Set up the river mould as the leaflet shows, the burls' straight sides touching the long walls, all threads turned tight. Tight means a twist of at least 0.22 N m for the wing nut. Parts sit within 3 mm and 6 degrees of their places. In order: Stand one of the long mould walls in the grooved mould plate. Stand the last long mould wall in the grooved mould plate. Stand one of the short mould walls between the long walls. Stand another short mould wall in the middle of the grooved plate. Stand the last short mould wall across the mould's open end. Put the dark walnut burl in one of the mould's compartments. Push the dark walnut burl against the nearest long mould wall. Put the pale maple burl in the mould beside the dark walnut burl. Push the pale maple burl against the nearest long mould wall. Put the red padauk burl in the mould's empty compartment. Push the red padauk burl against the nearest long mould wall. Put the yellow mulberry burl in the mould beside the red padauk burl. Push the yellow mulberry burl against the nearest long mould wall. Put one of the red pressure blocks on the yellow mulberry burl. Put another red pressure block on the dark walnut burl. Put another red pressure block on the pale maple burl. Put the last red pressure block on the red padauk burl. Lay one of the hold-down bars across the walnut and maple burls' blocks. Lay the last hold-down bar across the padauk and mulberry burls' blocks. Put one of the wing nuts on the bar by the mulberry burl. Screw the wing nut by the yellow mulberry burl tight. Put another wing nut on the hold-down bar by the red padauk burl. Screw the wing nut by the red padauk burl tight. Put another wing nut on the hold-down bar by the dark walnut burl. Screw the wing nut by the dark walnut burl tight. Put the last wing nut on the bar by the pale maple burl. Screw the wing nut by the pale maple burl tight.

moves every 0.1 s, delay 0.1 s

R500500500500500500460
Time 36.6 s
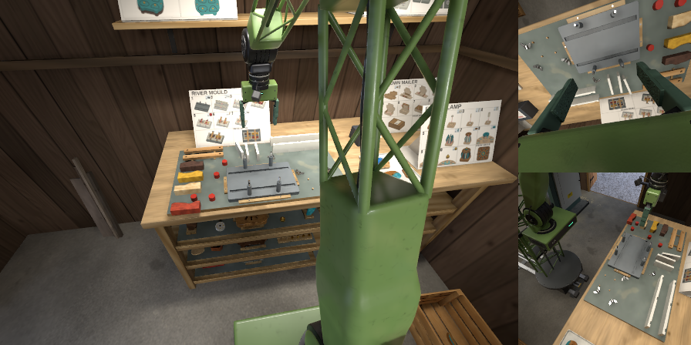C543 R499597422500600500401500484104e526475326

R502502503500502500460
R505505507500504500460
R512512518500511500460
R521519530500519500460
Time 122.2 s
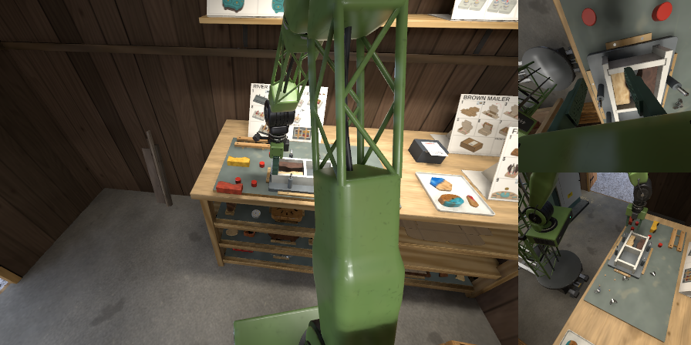C543 R515645414500600500508500600058e528486350

R454505491500502500500
R443507489500502500500
R441507488500503500500
R441507488500503500500
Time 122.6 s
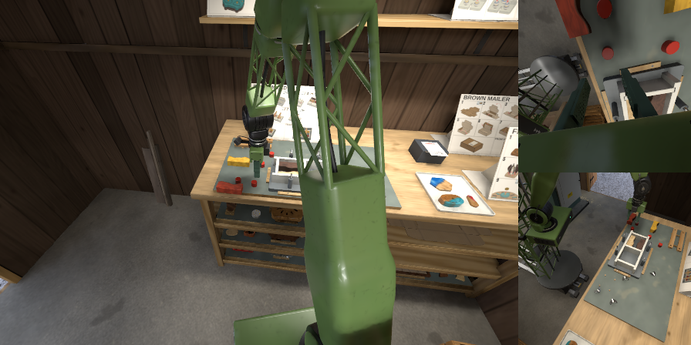C543 R495647410500600500511500599052e517487349

R443507488500503501500
R456510491500502501500
R471513494
R486518498500501501500
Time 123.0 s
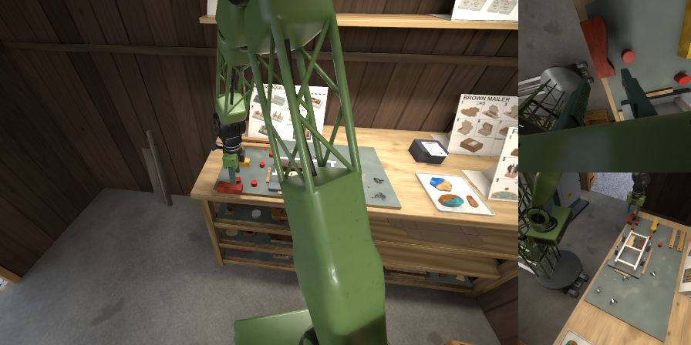C543 R474651406500600500515500599052e503490349

R495520499
R500514500
hold
R501500499500500500500
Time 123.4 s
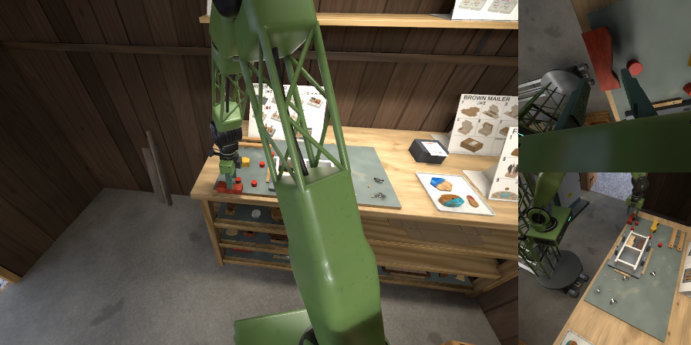C543 R471657406500600500515500599052e498494353

R500500500
R500501500
R500507500
R500515500
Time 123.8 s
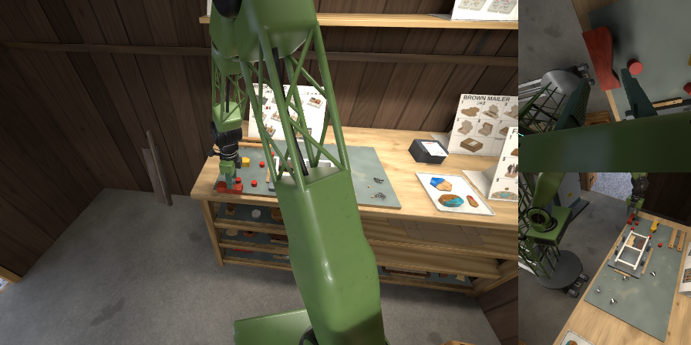C542 R471658406500600500515500599052e498494354

R500521500
R500521499
R500514500
R500505500500500500460
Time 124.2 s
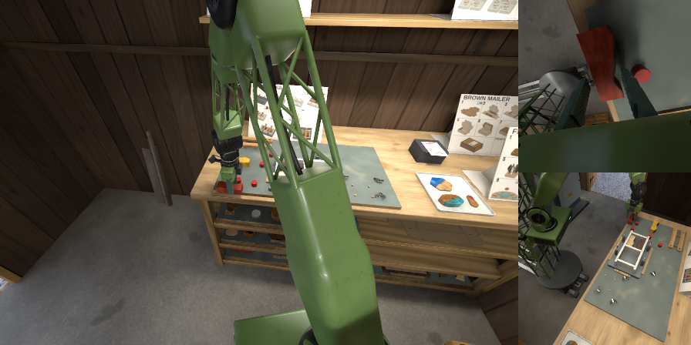C543 R472666405500600500515500599052e495499359

R500500500500500500460
R500499500500500500460
R500500501500500500460
R500500500500500500490
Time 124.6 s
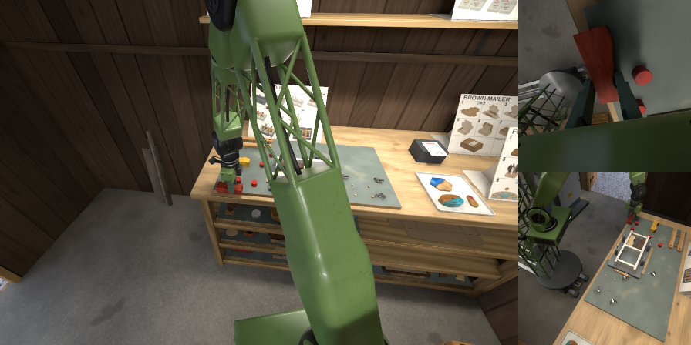C543 R472666405500600500515500599032e495499360

R500500500500500500490
R500499500500500500490
R500496500
R501490500
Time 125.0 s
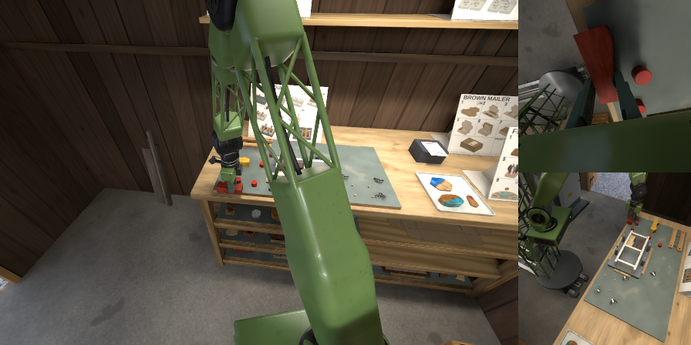C543 R472666405500600500515500599031e495499360

R510476501
R521464503
R537455505
R550454507
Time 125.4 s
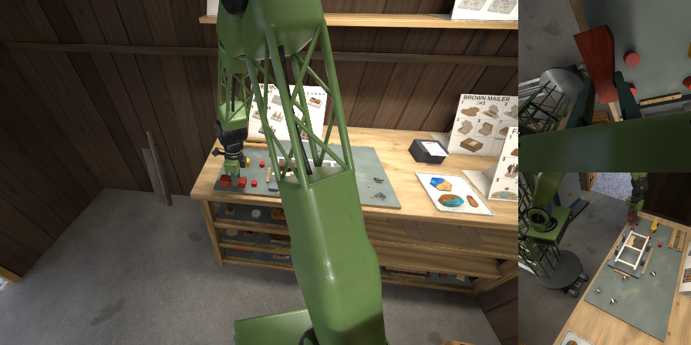C543 R478655406500600500515500599031e501494354

R557458508
R558465508500499499500
R558479508
R559490508
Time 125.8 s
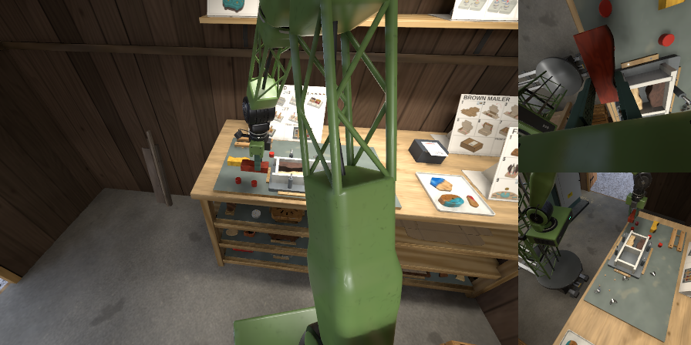C543 R502638410500600500514500599031e519483343

R559498508
R559499507
R559500508500499499500
R559501508
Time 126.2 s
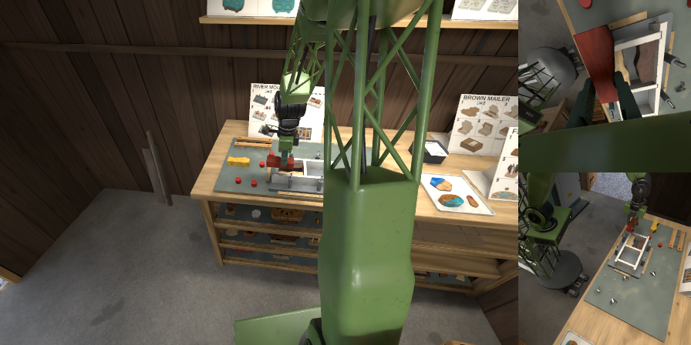C543 R527636413500600500514500599031e533482342

R559501508
R558500508
R557501508500499500500
R553503507
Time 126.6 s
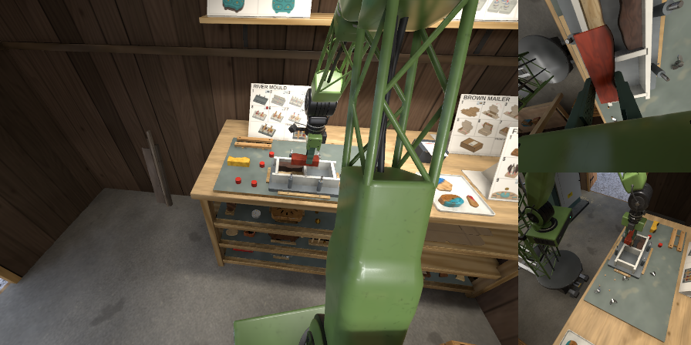C543 R552636416500600500513500599031e546482344

R540513506
R525523504
R512525502
R504518500
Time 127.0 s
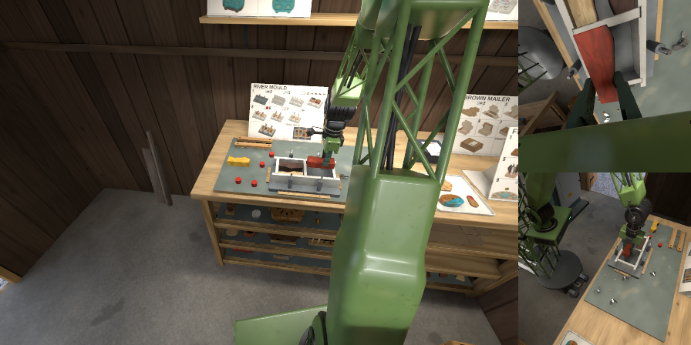C543 R567643418500600500513500599031e556486350

R500509500
hold
hold
hold
R500503500500500499500
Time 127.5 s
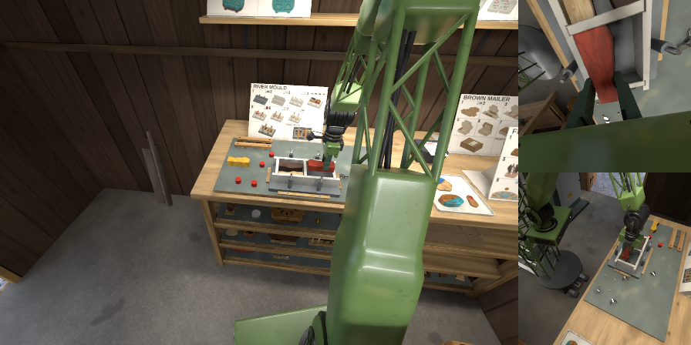C543 R568646418500600500513500599031e557488354

R500507500
R500509501500501499500
R501509500
R500510500
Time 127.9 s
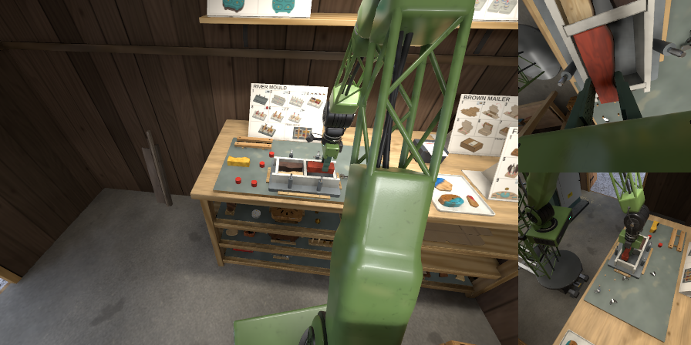C543 R568649419501600500513500599031e557489355

R500512500
R500513500
R500513500
R500513500
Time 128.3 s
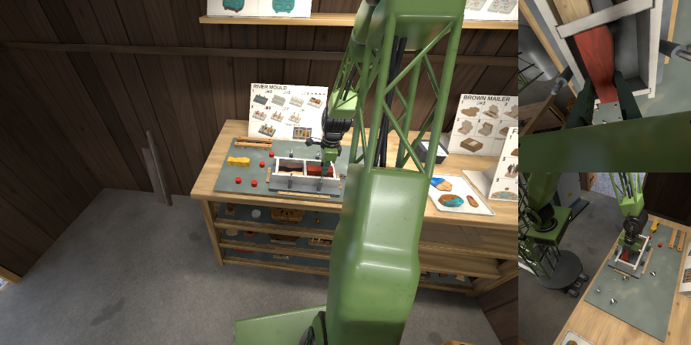C543 R568654419501600500514500599031e558492359

R500513500
R500511500
R500510500
R500508500
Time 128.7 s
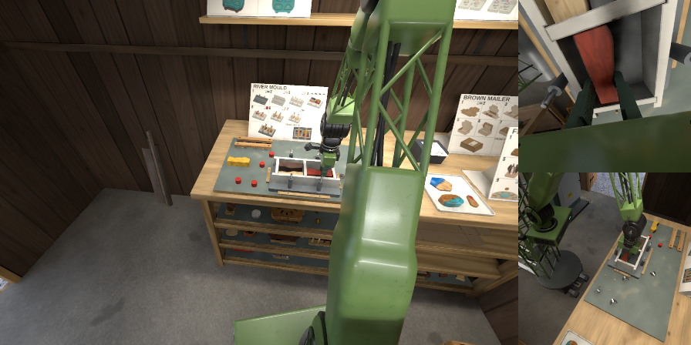C543 R568659419501600500514500599031e558495364

hold
R500501500
hold
hold
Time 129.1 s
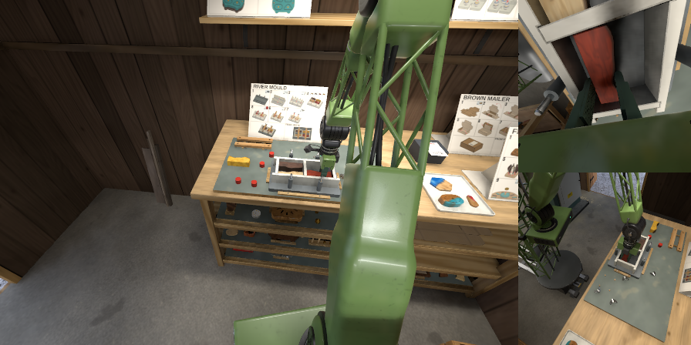C543 R568661419501600500514500599031e559496365

R500501500500500500510
R500501500500500500505
hold
hold
